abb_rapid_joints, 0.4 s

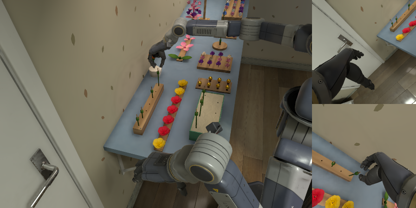R joints 19 79 -77 38 70 -52 5, 739 -168 177, 0 0 -100, 97 25 0, 19, tips 14 30 124, 24 64 125, 6 64 125, -10 40 66, -21 39 59. L joints 90 52 -37 119 67 -111 -4, 334 422 303, 0 0 -100, -100 0 0, 96, tips 15 12 123, 21 -106 124, 4 -106 125, -13 -107 122, -28 -104 102. Torso joints 590. Base. Camera 148 676 872, 43 -59 -69, -84 -54 -6
T_ROB_R: MoveAbsJ [18.8,78.5,-77.0,38.3,69.7,-51.9,4.7], vmax, fine, tool0;
T_ROB_R: g_MoveTo 19.4;
T_ROB_R: Set_thumb [14.5,29.8,124.3];
T_ROB_R: Set_index [23.8,64.2,125.4];
T_ROB_R: Set_middle [6.1,64.2,125.5];
T_ROB_R: Set_ring [-9.8,40.5,65.6];
T_ROB_R: Set_little [-21.1,39.3,59.2];
T_ROB_L: MoveAbsJ [90.3,51.6,-36.5,118.7,67.0,-111.4,-4.0], vmax, fine, tool0;
T_ROB_L: g_MoveTo 96.0;
T_ROB_L: Set_thumb [15.0,12.0,123.1];
T_ROB_L: Set_index [21.1,-105.7,124.2];
T_ROB_L: Set_middle [4.0,-106.2,125.3];
T_ROB_L: Set_ring [-12.5,-106.9,121.5];
T_ROB_L: Set_little [-28.1,-104.4,102.2];
Set_torso [589.5];
Set_base [0.0,0.0,0.0];

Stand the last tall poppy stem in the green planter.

T_ROB_R: MoveAbsJ [18.2,76.7,-77.0,36.9,69.0,-50.0,4.0], vmax, fine, tool0;
T_ROB_R: g_MoveTo 19.1;
T_ROB_R: Set_thumb [14.7,30.4,124.3];
T_ROB_R: Set_index [23.8,63.9,125.5];
T_ROB_R: Set_ring [-9.9,40.8,65.2];
T_ROB_R: Set_little [-21.7,39.3,59.5];
